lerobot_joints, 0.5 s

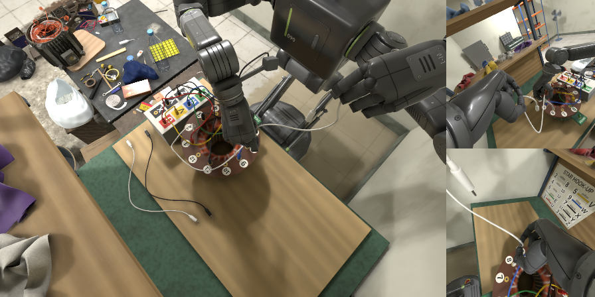R joints 103 5 -76 72 102 -68 27, 469 161 286, -34 20 -92, 65 76 -7, 2, tips 18 33 107, 19 55 108, 7 45 63, -10 42 56, -22 42 51. L joints 113 60 -43 101 101 -96 35, 393 255 500, 16 -34 -93, -91 31 -27, 0, tips 18 -39 107, 19 -52 108, 7 -45 63, -10 -43 56, -22 -42 51. Torso joints 261. Base. Camera 687 294 832, -23 -29 -93, -74 67 -2
{"right_j1.pos": 103.5, "right_j2.pos": 5.0, "right_j3.pos": -76.1, "right_j4.pos": 71.7, "right_j5.pos": 101.7, "right_j6.pos": -68.4, "right_j7.pos": 27.3, "right_grip.pos": 2, "right_thumb_x.pos": 17.7, "right_thumb_y.pos": 33.4, "right_thumb_z.pos": 107.4, "right_index_x.pos": 19.2, "right_index_y.pos": 55.1, "right_index_z.pos": 108.4, "right_middle_x.pos": 6.7, "right_middle_y.pos": 44.8, "right_middle_z.pos": 63.1, "right_ring_x.pos": -9.8, "right_ring_y.pos": 42.2, "right_ring_z.pos": 56.1, "right_little_x.pos": -21.9, "right_little_y.pos": 41.6, "right_little_z.pos": 50.7, "left_j1.pos": 112.7, "left_j2.pos": 59.5, "left_j3.pos": -43.0, "left_j4.pos": 100.6, "left_j5.pos": 101.0, "left_j6.pos": -95.9, "left_j7.pos": 35.0, "left_grip.pos": 0, "left_thumb_x.pos": 17.7, "left_thumb_y.pos": -39.3, "left_thumb_z.pos": 107.2, "left_index_x.pos": 19.1, "left_index_y.pos": -51.7, "left_index_z.pos": 108.3, "left_middle_x.pos": 6.7, "left_middle_y.pos": -44.8, "left_middle_z.pos": 62.8, "left_ring_x.pos": -10.2, "left_ring_y.pos": -42.8, "left_ring_z.pos": 55.8, "left_little_x.pos": -21.7, "left_little_y.pos": -41.5, "left_little_z.pos": 51.1, "t1.pos": 261.4, "forward.pos": 0.0, "left.pos": 0.0, "turn_left.pos": 0.0}

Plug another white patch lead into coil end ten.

{"right_j1.pos": 98.2, "right_j2.pos": 3.5, "right_j3.pos": -76.4, "right_j4.pos": 56.6, "right_j5.pos": 101.5, "right_j6.pos": -68.1, "right_j7.pos": 6.7, "right_grip.pos": 0, "right_thumb_x.pos": 19.6, "right_thumb_y.pos": 51.4, "right_thumb_z.pos": 95.7, "right_index_x.pos": 22.0, "right_index_y.pos": 38.6, "right_index_z.pos": 97.1, "right_middle_x.pos": 6.7, "right_middle_y.pos": 44.8, "right_middle_z.pos": 63.0, "right_ring_x.pos": -9.9, "right_ring_y.pos": 42.4, "right_ring_z.pos": 56.0, "right_little_x.pos": -21.6, "right_little_y.pos": 41.6, "right_little_z.pos": 50.6, "left_j1.pos": 107.6, "left_j2.pos": 54.0, "left_j3.pos": -50.5, "left_j4.pos": 101.8, "left_j5.pos": 86.6, "left_j6.pos": -90.4, "left_j7.pos": 51.4, "left_grip.pos": 0, "left_thumb_x.pos": 20.6, "left_thumb_y.pos": -57.1, "left_thumb_z.pos": 94.5, "left_index_x.pos": 22.9, "left_index_y.pos": -35.1, "left_index_z.pos": 95.9, "left_middle_x.pos": 6.7, "left_middle_y.pos": -44.6, "left_middle_z.pos": 63.4, "left_ring_x.pos": -10.2, "left_ring_y.pos": -42.8, "left_ring_z.pos": 55.7, "left_little_x.pos": -21.3, "left_little_y.pos": -41.5, "left_little_z.pos": 51.2, "t1.pos": 262.7, "forward.pos": -0.1, "left.pos": -0.1, "turn_left.pos": 0.0}
